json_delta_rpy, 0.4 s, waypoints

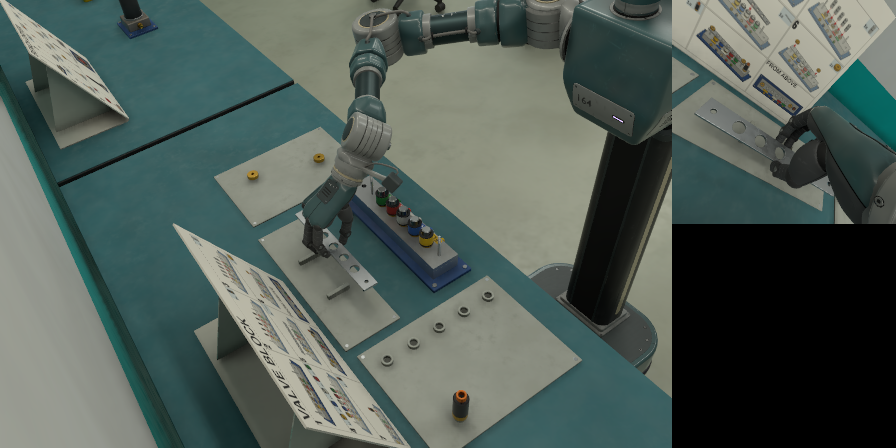R 613 -139 876, 0 0 -100, 100 0 0, 25, tips 15 26 124, 24 66 125, 6 66 125, -10 42 56, -22 41 51. Base. Camera 957 577 1733, -31 -63 -71, -84 54 -11

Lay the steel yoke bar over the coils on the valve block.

{"arm": {"position": {"x": -113.7, "y": 6.7, "z": 29.6}, "rotation": {"roll": -0.5, "pitch": 0.2, "yaw": 0.4}, "grip": 0.11, "thumb": {"thumb_x": 1.9, "thumb_y": 20.0, "thumb_z": -6.0}, "index": {"index_x": -1.2, "index_y": -9.2, "index_z": -2.3}, "middle": {"middle_x": 0.0, "middle_y": -8.8, "middle_z": -3.1}, "ring": {"ring_x": -0.3, "ring_y": -0.1, "ring_z": -0.1}, "little": {"little_x": 0.4, "little_y": 0.0, "little_z": -0.1}}, "base": {"forward": 0.0, "left": -0.1, "turn_left": 0.0}}
